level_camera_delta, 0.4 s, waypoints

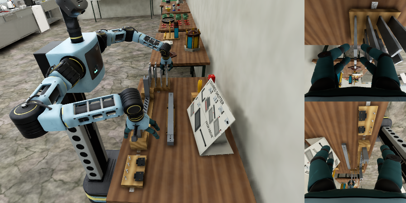R -86 552 545, 3 95 31, -100 0 9, 112, tips 19 -66 131, 19 66 131, -19 66 131, -19 -66 131. L 67 684 1396, 4 90 44, -100 0 9, 24, tips 19 20 131, 19 -20 131, -19 -20 131, -19 19 131. Base. Camera 892, -4 59 81, 100 8 0

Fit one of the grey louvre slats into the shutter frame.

R500500500 L500515500500500500487t500494500i500507500m500507500r500492500 B500500500
